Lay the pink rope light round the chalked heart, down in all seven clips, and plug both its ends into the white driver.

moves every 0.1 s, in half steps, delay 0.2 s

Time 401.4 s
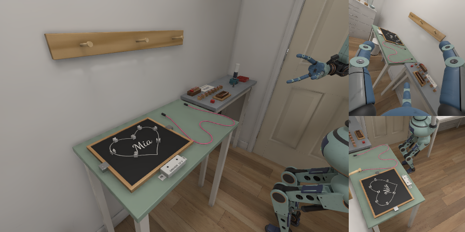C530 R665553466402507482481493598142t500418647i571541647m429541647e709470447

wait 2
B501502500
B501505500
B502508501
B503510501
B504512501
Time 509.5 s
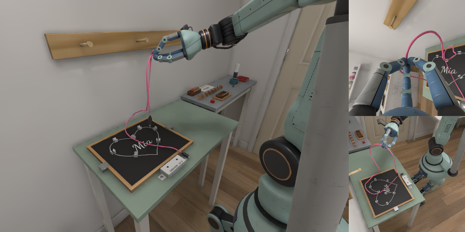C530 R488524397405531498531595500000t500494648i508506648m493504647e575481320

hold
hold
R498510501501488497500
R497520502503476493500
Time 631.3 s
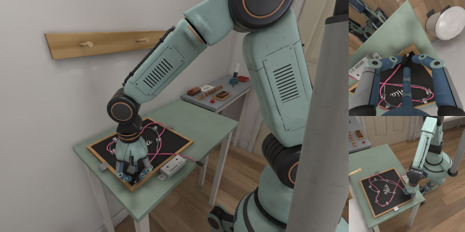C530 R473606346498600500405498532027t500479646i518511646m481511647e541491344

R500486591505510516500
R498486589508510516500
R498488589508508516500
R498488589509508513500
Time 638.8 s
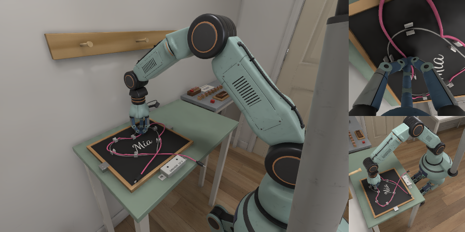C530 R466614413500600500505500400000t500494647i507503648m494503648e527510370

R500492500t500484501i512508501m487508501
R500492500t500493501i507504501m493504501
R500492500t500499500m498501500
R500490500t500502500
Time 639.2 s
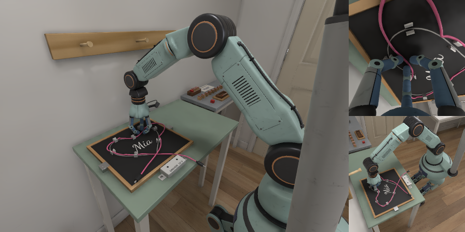C530 R466613413500600500505500400025t500478646i517510646m482510646e527509369

R498490501i499500500m501500500
R498492501
hold
hold
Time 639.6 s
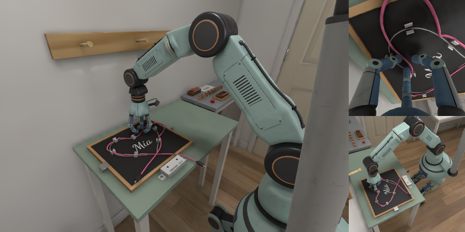C530 R466611413500600500505500400026t500479646i518510646m482510646e527509369

hold
R493504497500496500500t500503499i497498499m504498499
R488506493500492500500t500512495i485491492m515491492
R490510495500492500500t500505498i494496497m506496497
R493512497t500513494i484491491m516490491
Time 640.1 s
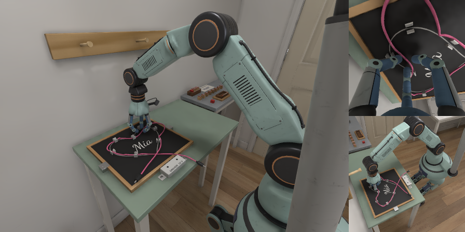C530 R465611412500600500507500400022t500481646i516509646m484510646e527509369

R497514499t500499501i501501502m499500502
R499512498t500506497i492496496m508495496
R500510500t500492504i509506505m491506505
R500510500
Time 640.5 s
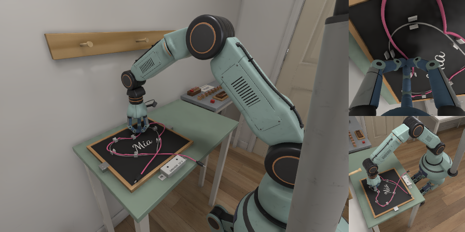C530 R463614412500600500509500400001t500489643i507504642m493503642e525511369

Ri509506505
Ri510506506
Rt500497502i511507507m497502502
Rt500497502i513508507
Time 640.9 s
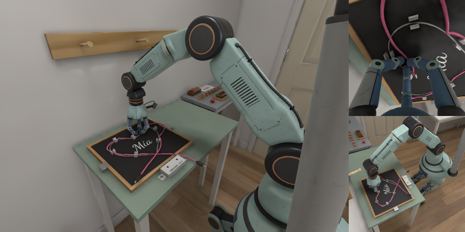C530 R463615412500600500509500400011t500484645i508504642m486508645e525511369

R502506499t500497502i514509507m497502502
R502498499t500497501i516509507
R502492499t500497501i517510507
R502492499t500499500i515508506m500500499
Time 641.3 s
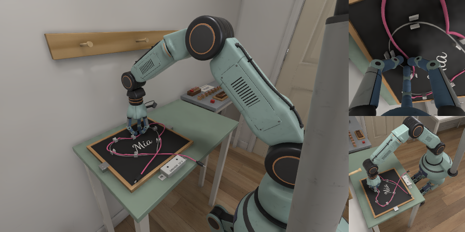C530 R463613412500600500509500400020t500481647i514509646m484509647e525511369

R503496501t500501499i506503502
R500500500i495497498
R500506500i492495497
R500510500i493495497
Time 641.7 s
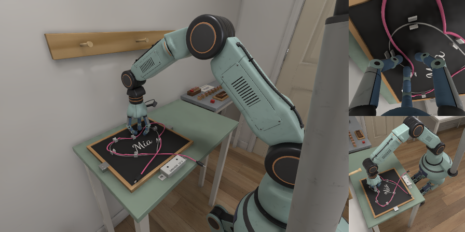C530 R463613412500600500509500400026t500481647i523514650m484509646e526510369

R500508500i496497498
R500504500
Ri498499499
R500502500
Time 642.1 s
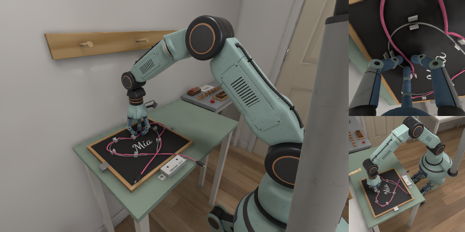C530 R463614412500600500509500400020t500482646i516509646m484509646e525511369

hold
Rt500504500i496498500m504498500
R502504499
Rt500504500i496498500
R502506499t500504500i496498500m504498500
R502506499t500504500i496498500
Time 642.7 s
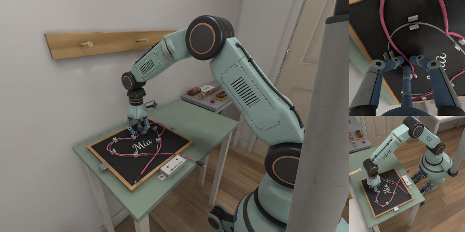C530 R464614412500600500509500400013t500485646i512507646m487507646e525510369

R503506498t500504500i496498500m503498500
R503508498t500504500i496498500m504498500
Rt500504500i496498500m504498500
R502508499t500505500i496497500m504498500
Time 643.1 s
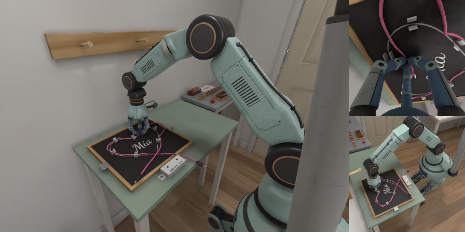C530 R464614412500600501509501400006t500489647i509505647m491505647e526510369

Rt500506500i495497500m505497500
Rt500506499i494496499m505497499
Rt500507499i493496499m506497499
Rt500503499i498499499m507497499
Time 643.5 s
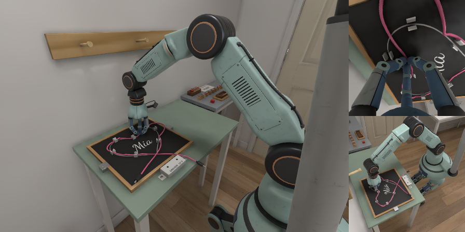C530 R464614411500600500509500400002t500492648i508504648m491504648e526510369

Ri498499498m508496498
Rt500510495i489494494m511495494
Rt500519489i476487484m521488484
Rt500526482i467482473m529484473
Rt500528481i466481470m532482471
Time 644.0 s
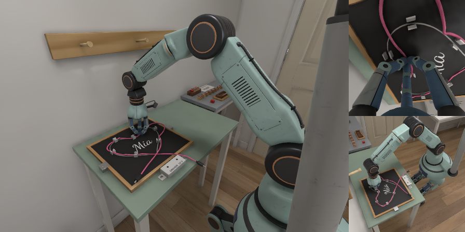C530 R464614411500600500509500400000t500493648i508504648m495503648e526510369

hold
hold
hold
hold
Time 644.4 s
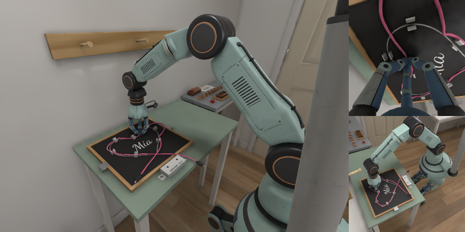C530 R464614411500600500509500400000t500494647i506504648m495503647e526510369

R499504498505500497500
R499500498511498495500
R498496497521496491500
R497494495527496487500
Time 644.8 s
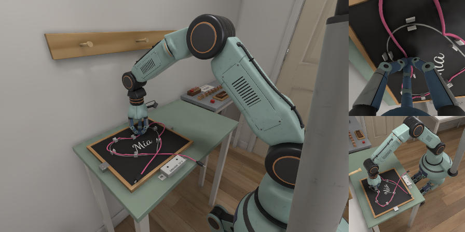C530 R464614411502600504510504401000t500495647i506504648m495503647e526510368

R496494493530492488500
R494496494528486489500
R493496497523486492500
R493498500517486494500
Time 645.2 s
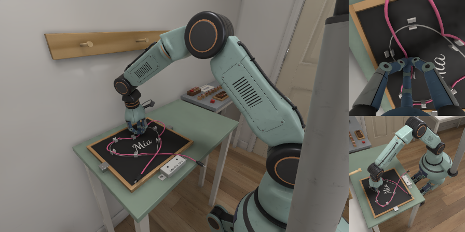C530 R464613411509596525517523404000t500495647i506504648m495503648e524508363

hold
hold
hold
hold
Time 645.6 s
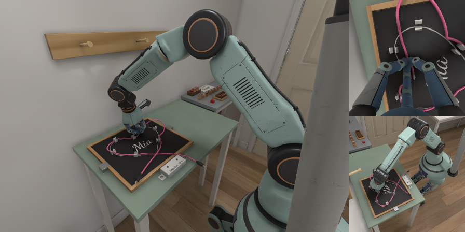C530 R463612411510594532523530407000t500495647i506504648m495503648e523508361

hold
hold
R498500501500492500500
R494500502500484500500
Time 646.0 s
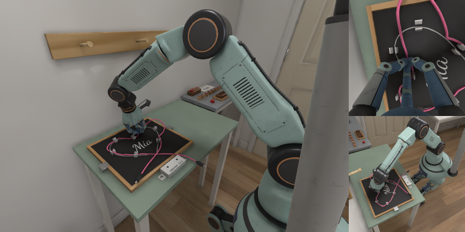C530 R463612411510594532523529407000t500495647i506504648m495503648e523508361

R491500504498478501500
R489500505496472501500
R490500507496470501500
R487500506496472501500
